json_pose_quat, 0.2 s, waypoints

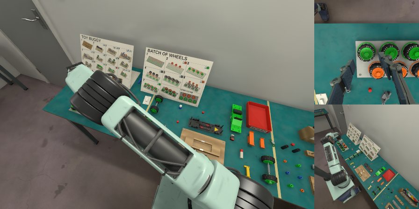R 269 612 108, 0 1 -100, -27 96 1, 60. Base. Camera -13 160 766, 53 20 -82, 35 -94 0
{"arm": {"position": [0.269, 0.612, 0.108], "rotation": [0.001, 0.134, -0.991, -0.006], "gripper": 0.060}, "base": [0.000, 0.000, 0.000]}

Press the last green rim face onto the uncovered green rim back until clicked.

{"arm": {"position": [0.264, 0.618, 0.156], "rotation": [0.005, 0.134, -0.991, 0.000]}}
